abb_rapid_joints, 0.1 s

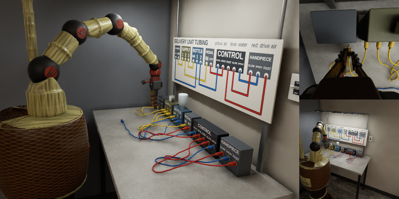R joints -29 44 23 62 0 49 29, 673 354 65, 1 1 -100, 0 -100 -1, 13. Torso joints 257. Base. Camera 128 -1084 516, 32 91 -26, 94 -33 2
MoveAbsJ [-28.8,43.9,23.2,62.5,0.1,49.2,28.9], vmax, fine, tool0;
g_MoveTo 12.9;
Set_torso [257.5];
Set_base [0.0,0.0,0.0];

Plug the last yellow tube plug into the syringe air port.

MoveAbsJ [-28.6,44.7,23.0,61.7,0.1,49.0,28.6], vmax, fine, tool0;
g_MoveTo 0.0;
